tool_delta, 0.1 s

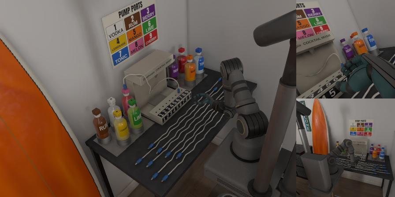R 174 960 1168, -96 24 17, 13 -18 98, 24, tips 13 21 104, 20 58 105, 5 58 105. Base. Camera 1072, -7 62 78, 99 11 0

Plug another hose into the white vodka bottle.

R511418525538494477500t500500500i500500500m500501500 B500500500
